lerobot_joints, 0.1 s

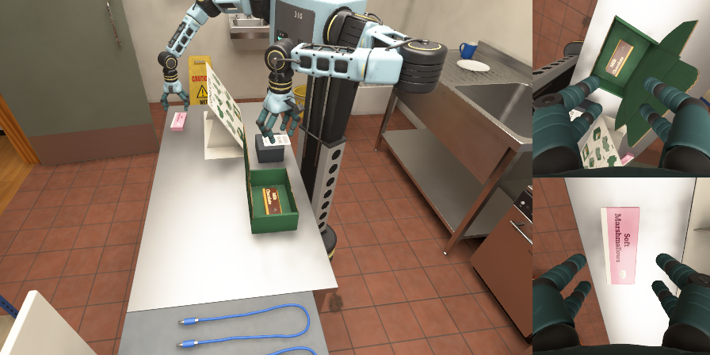R joints 75 75 -120 79 95 -46 -145, 380 -511 96, 0 0 -100, -84 54 0, 77, tips 19 -47 131, 19 46 131, -19 47 131, -19 -47 131. L joints 106 73 -107 136 92 -86 -118, 344 237 343, 0 0 -100, 100 0 0, 46, tips 18 32 131, 19 -31 131, -19 -32 131, -19 31 131. Torso joints 926. Base. Camera 815 824 834, -45 -60 -66, -82 58 2
{"right_j1.pos": 75.4, "right_j2.pos": 75.2, "right_j3.pos": -120.1, "right_j4.pos": 79.3, "right_j5.pos": 95.5, "right_j6.pos": -45.9, "right_j7.pos": -144.6, "right_grip.pos": 69, "right_thumb_x.pos": 19.0, "right_thumb_y.pos": -46.7, "right_thumb_z.pos": 131.0, "right_index_x.pos": 18.6, "right_index_y.pos": 46.5, "right_index_z.pos": 131.1, "right_middle_x.pos": -18.6, "right_middle_y.pos": 46.7, "right_middle_z.pos": 131.4, "right_ring_x.pos": -18.6, "right_ring_y.pos": -46.7, "right_ring_z.pos": 131.3, "left_j1.pos": 105.7, "left_j2.pos": 73.3, "left_j3.pos": -106.5, "left_j4.pos": 135.5, "left_j5.pos": 92.2, "left_j6.pos": -85.9, "left_j7.pos": -118.4, "left_grip.pos": 42, "left_thumb_x.pos": 18.2, "left_thumb_y.pos": 31.5, "left_thumb_z.pos": 131.0, "left_index_x.pos": 18.6, "left_index_y.pos": -31.1, "left_index_z.pos": 131.3, "left_middle_x.pos": -18.6, "left_middle_y.pos": -31.6, "left_middle_z.pos": 131.1, "left_ring_x.pos": -18.6, "left_ring_y.pos": 30.6, "left_ring_z.pos": 131.0, "t1.pos": 926.3, "forward.pos": 0.0, "left.pos": 0.0, "turn_left.pos": 0.0}

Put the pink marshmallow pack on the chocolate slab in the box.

{"right_j1.pos": 64.7, "right_j2.pos": 65.3, "right_j3.pos": -119.0, "right_j4.pos": 66.3, "right_j5.pos": 104.1, "right_j6.pos": -38.5, "right_j7.pos": -150.5, "right_grip.pos": 72, "right_thumb_x.pos": 19.0, "right_thumb_y.pos": -48.3, "right_thumb_z.pos": 131.0, "right_index_x.pos": 18.6, "right_index_y.pos": 49.0, "right_index_z.pos": 131.1, "right_middle_x.pos": -18.6, "right_middle_y.pos": 48.4, "right_middle_z.pos": 131.4, "right_ring_x.pos": -18.6, "right_ring_y.pos": -48.4, "right_ring_z.pos": 131.3, "left_j1.pos": 105.7, "left_j2.pos": 73.2, "left_j3.pos": -106.5, "left_j4.pos": 135.4, "left_j5.pos": 92.3, "left_j6.pos": -85.9, "left_j7.pos": -118.4, "left_grip.pos": 42, "left_thumb_x.pos": 18.2, "left_thumb_y.pos": 30.7, "left_thumb_z.pos": 130.4, "left_index_x.pos": 18.6, "left_index_y.pos": -31.0, "left_index_z.pos": 131.3, "left_middle_x.pos": -18.6, "left_middle_y.pos": -31.7, "left_middle_z.pos": 130.9, "left_ring_x.pos": -18.6, "left_ring_y.pos": 31.0, "left_ring_z.pos": 131.1, "t1.pos": 926.2, "forward.pos": 0.1, "left.pos": -0.1, "turn_left.pos": 0.0}
